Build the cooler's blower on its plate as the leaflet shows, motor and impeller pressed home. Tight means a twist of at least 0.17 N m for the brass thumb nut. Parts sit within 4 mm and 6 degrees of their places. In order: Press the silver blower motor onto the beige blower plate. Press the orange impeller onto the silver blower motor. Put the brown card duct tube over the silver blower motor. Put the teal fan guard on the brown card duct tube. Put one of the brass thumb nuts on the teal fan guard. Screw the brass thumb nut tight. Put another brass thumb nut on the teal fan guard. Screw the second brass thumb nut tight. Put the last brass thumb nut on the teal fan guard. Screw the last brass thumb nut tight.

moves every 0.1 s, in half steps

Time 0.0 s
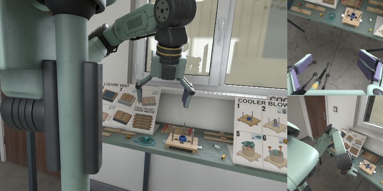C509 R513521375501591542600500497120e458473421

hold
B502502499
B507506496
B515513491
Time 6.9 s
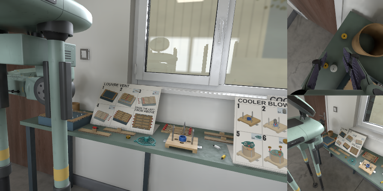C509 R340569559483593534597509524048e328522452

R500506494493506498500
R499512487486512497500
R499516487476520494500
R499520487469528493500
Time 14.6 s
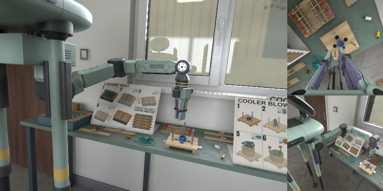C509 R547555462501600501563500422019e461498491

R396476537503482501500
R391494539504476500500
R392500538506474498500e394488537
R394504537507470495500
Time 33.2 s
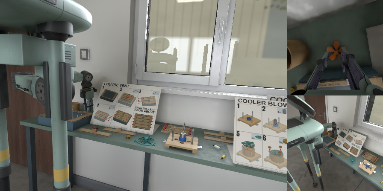C509 R401577557498598519584512447032e343523477

R502522506468500495500
R501526504473500498500
R501526502485500500500
R498522501496500500475
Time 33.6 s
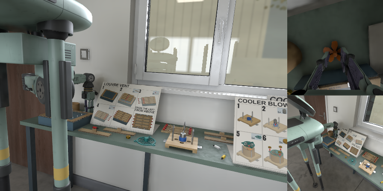C509 R401582558500600500584500446032e349524484

R500512500
R500504500
hold
hold
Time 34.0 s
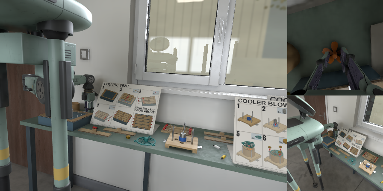C509 R401584558501600500584499446030e349525484

hold
hold
hold
hold
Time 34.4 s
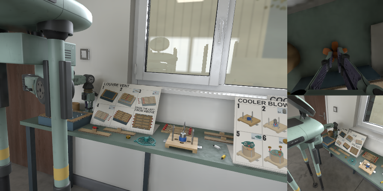C509 R401584558501600500584500446012e349525484

hold
R500496500
R500474500
R499446498
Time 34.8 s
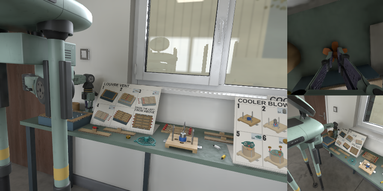C509 R401582558501600500584500446012e349524484

R498418494
R493402483
R483414453502500499500
R473440420504502499500
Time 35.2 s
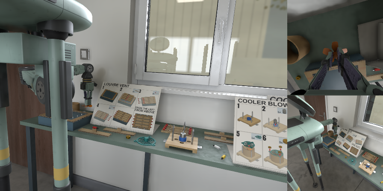C509 R400563553501600501584500446012e346515480

R469468398505502496500
R474488392504500494500
R499498393507502491500e447524414
R526498397509502490500e461528429
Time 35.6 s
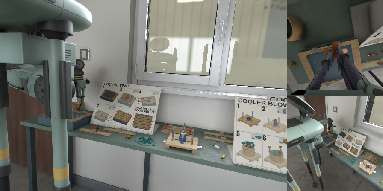C509 R395559531505600508583500445012e333515461

R559496414511502489500
R585496432511502489500
R600496448511502489500
R607494456511502489500
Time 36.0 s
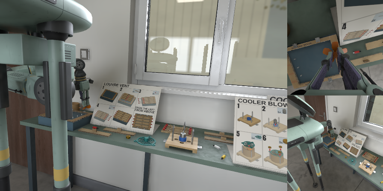C509 R412557515511598517583500444012e331517457

R609494459511502489500
R609494459512502491500
R610494459510502492500
R610494457506502493500
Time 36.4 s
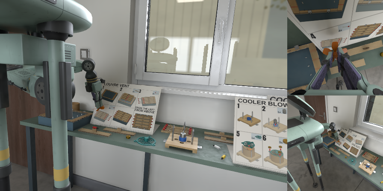C509 R435556506517595525582500443012e338513470

R610492457505502496500e576470588
R610492457503502497500e591466589
R610494457499504498500
R610494457496504501500
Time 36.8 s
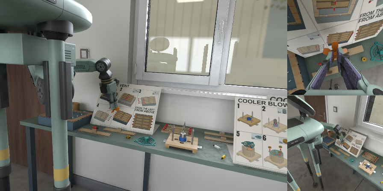C509 R459554497519595527581500441012e358504489

R612492456494502502500
R608492457493502505500
R606492458491502506500
R603494457490502506500
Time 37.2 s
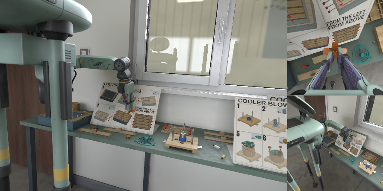C509 R483553487515597521580501440012e388495501

R605494456488502507500
R604492459487502510500e632496512
R604492459487502510500
R602494458486502508500
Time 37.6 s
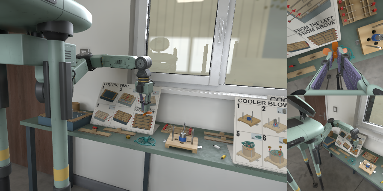C509 R506551478508599511579501439012e417493504

R603494457488502507500
R606492458490502506500
R606492458491502506500
R608494457493502503500
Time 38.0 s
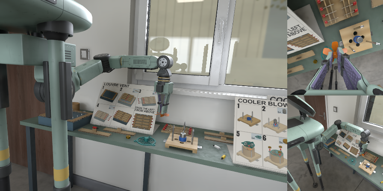C509 R529550469501600503579501438012e444494499

R608506457496502501500
R604518459
R581542470499500498500
R553560481
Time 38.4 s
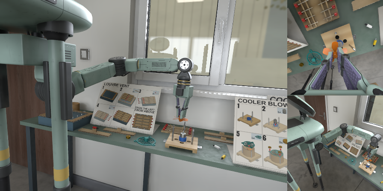C509 R550554460499600500578501437012e465498488

R529558491
R508542499
R500526504
R499518503
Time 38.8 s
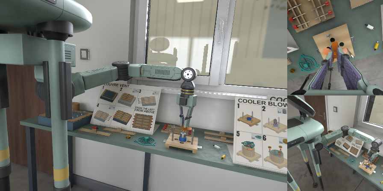C509 R554563459500600500578500438012e468502488

hold
hold
hold
hold
R500504504
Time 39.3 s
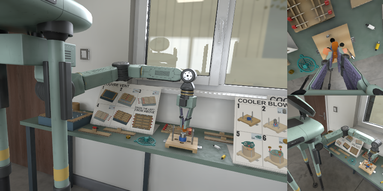C509 R554564459500600500578500438012e468503488

R500508504
R501514504
R500518500
R500520500
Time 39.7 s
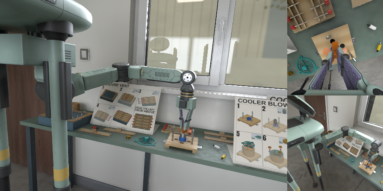C509 R554567459500600500578500438012e468504488

R500520500
R500520500
R500528500
hold
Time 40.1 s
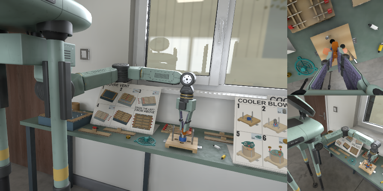C509 R554569459501600500578500438013e468505488

hold
R501526502499500503500
hold
hold
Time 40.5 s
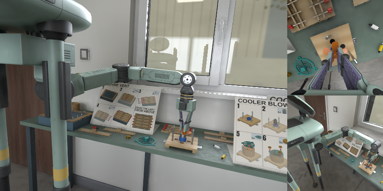C509 R554569459500600500578500438012e468505488

R498518501
R498510501
R500502500
R500494500
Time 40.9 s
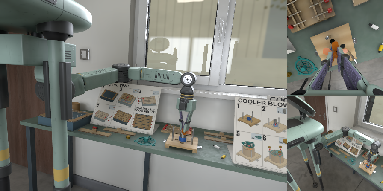C509 R554569459500600500578500438012e468505488

hold
hold
R500494500500500500518
hold
hold
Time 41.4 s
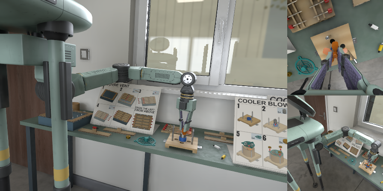C509 R554568459500600500578500438017e468505488

R498500501
hold
hold
R500486500
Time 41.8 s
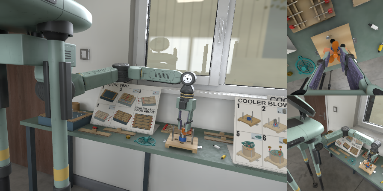C509 R554568459500600500578500438030e468505488

R500460500
R483436507e483476507
R455422518502498499500
R424434532504494499540
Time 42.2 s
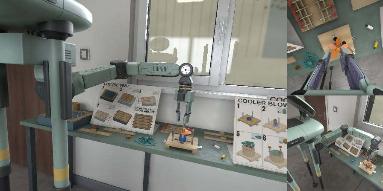C509 R549555461500600501579500438030e463499490

R403464538504494499540
R391486545504492499540
R387496547506490498540
R385498547507486497540
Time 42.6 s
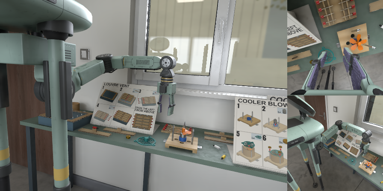C509 R527550470503600505582500443053e440493500

R388500544509486496540
R388502544510486494540e379502520
R393502544510484492540e381532521
R393500544510484492540e378532512
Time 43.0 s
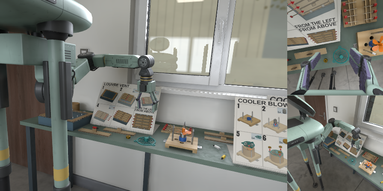C509 R503550480508599513588499453089e414494505

R389500546510484492500e369518496
R387500547510484492500e363512481
R387502547510484492500e363516468
R390502543509486494500e368522460
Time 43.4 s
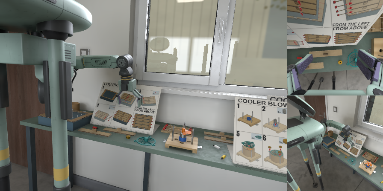C509 R479550490513597522593495463120e384498501

R390500543507486495500e370516444
R389500546507484495500e373514430
R389500546507484495500
R390500543506484498500
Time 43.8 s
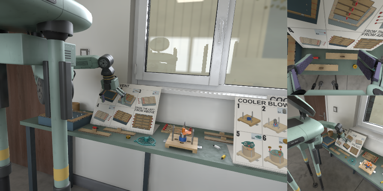C509 R454550500515595528596492474120e355503486

R388500544504484500500
R385500547503484501500
R387500547503484501500
R390500548501482504500
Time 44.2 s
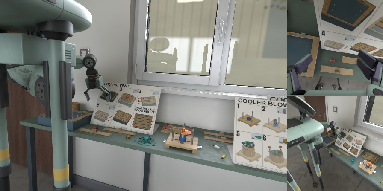C509 R430550510512594532599492485120e337511467

R392500549501482504500
R394500557501484504500
R401498565500484506500
R407498575500482506500
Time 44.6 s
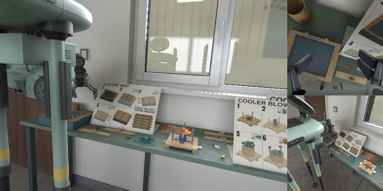C509 R407549522506594534600495497120e329514454

R415500585501482508500e501500504
R422500591503484507500
R426500596502484506500
R429498597504484505500
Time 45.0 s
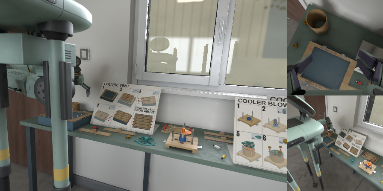C509 R388549541498594534600499510120e330514456

R431498598504486505500
R431504603505490502500
R431514603504492500500
R441532590504494500500
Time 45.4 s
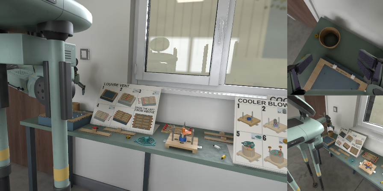C509 R375550560494593535598500517120e334514464

R458552573
R475558551505498502500
R489550528
R501534513503500501500
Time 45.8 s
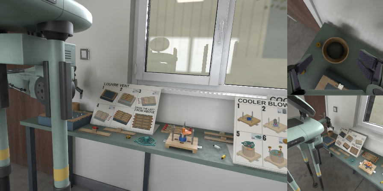C509 R366562574493593536598500520120e337520469

R503522507
R501512504
hold
hold
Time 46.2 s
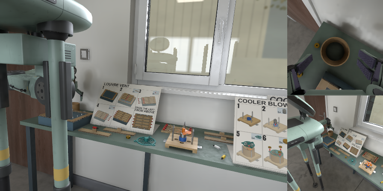C509 R366565575492593537598500520120e337521469

hold
R500520506
R499538513
R498548516
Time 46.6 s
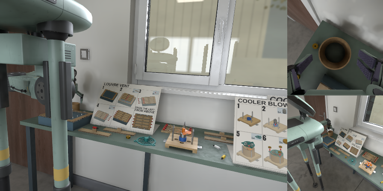C509 R365570576492593537598500520120e338523470

R498542516
R498534512
R497522508500500500475
R498510505
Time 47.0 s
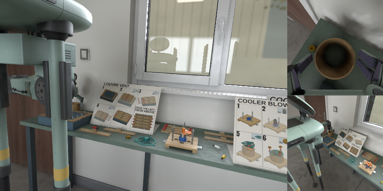C509 R365577579493593536598500520118e339527471

hold
hold
hold
hold
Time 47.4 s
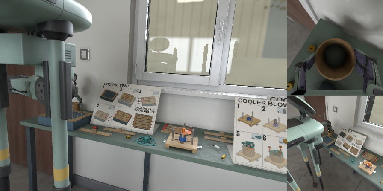C509 R365577579493593537598500520098e339527472

R500496500
R500474500
R500444500
R500412500500502500500
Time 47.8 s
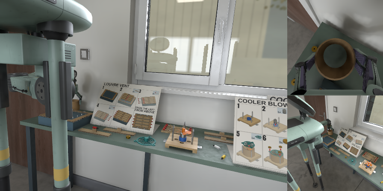C509 R365569579493593537598500520098e339524472

R503394497498506501500
R509390486498508501500
R521394470498512501500e499454492
R537424442496516501500
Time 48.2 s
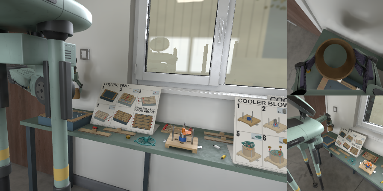C509 R367548575494593537599501514098e339513471

R553456417496518501500
R561480405496520501500
R561494403496524501500
R564500400496526501500
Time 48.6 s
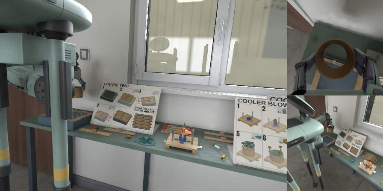C509 R381541553498593536600503496098e334510461

R564502400496526501500
R564502400496526501500
R566502401496528501500
R571502407496528501500
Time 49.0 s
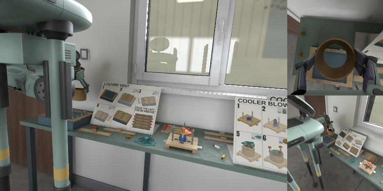C509 R395541532503594535597505476098e330511453

R578502413498526501500
R587500421498528501500e508500516
R593500431498528501500
R603500440498528501500
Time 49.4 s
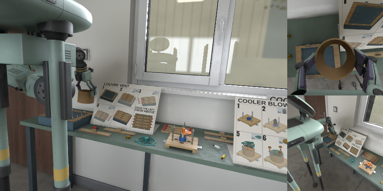C509 R414541516509594533590507457098e331510455

R607500449498526501500
R610500452496528500500
R612500456497528499500
R610500457497528499500
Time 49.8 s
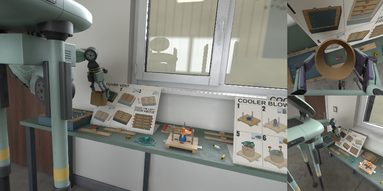C509 R438541506514594530579507440098e341503470

R608500457497528499500
R608500457497528499500
R610498457497528497500
R609498455497528497500e591484567
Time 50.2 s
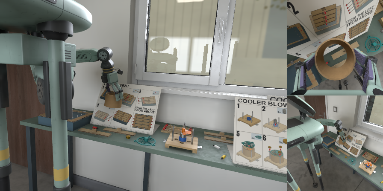C509 R461540496520595524565506424098e357496486

R609498455497528497500
R608498457497526497500
R606498458496526495500
R608498457498528494500
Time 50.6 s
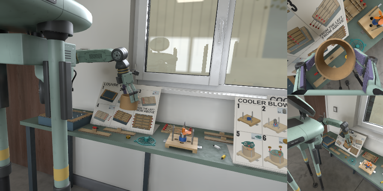C509 R484540487525595517549503413098e379492498

R608498457498528494500
R610498457498528494500
R606500458498528494500e601508522
R610498457499526492500e603510515
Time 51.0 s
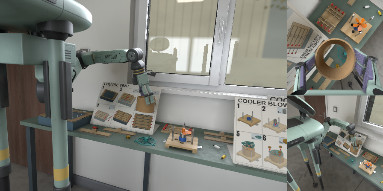C509 R505540479530595511532501405098e402491503

R610498457499524492500e604508506
R610498457500522494500e605506499
R612498456502518493500
R612500456502514495500
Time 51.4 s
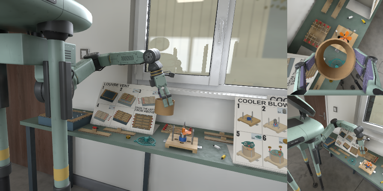C509 R532539468535593505515500401098e426492503

R610502457502512495500
R600512460500508496500
R588524467
R557530480501502497500
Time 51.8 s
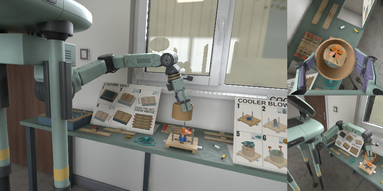C509 R552543459536593503510500400098e447493497

R527530492
R506524500
R501518502
R501510502
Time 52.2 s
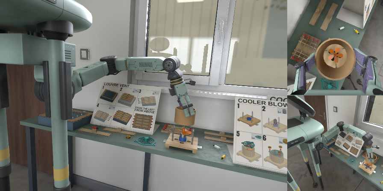C509 R554548459537593504509500400098e450496497

hold
hold
R500514500
R500530500
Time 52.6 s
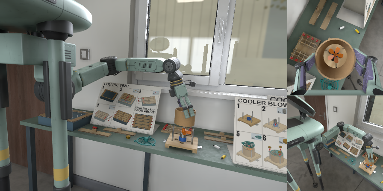C509 R554550459537593504509500400098e450496497

R499540498
R499544498
R500548500
R500546500
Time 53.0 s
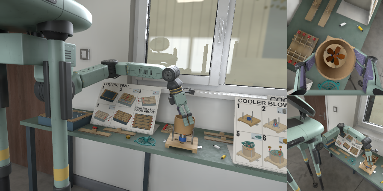C509 R554560459537593504509500400098e451500498

R498546501
R498546501
R500540500
R500534500
